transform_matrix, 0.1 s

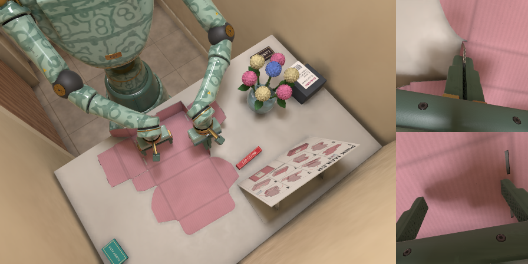R 465 53 40, 0 0 -100, 15 -99 0, 100. L 530 237 66, 25 5 -97, 19 -98 0, 2. Base. Camera 859 106 1148, -34 10 -94, 31 95 -1
right matrix: 0.989 0.146 0.000 0.465 0.146 -0.989 0.000 0.053 0.000 0.000 -1.000 0.040; gripper: 0.100
left matrix: 0.951 0.186 0.248 0.530 0.180 -0.983 0.045 0.237 0.252 0.002 -0.968 0.066; gripper: 0.002
base: 0.000 0.000 0.000

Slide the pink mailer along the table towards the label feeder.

right matrix: 0.989 0.146 0.000 0.466 0.146 -0.989 0.000 0.047 0.000 0.000 -1.000 0.040
left matrix: 0.951 0.184 0.249 0.531 0.178 -0.983 0.045 0.230 0.253 0.002 -0.968 0.065; gripper: 0.000
base: 0.000 0.003 0.002
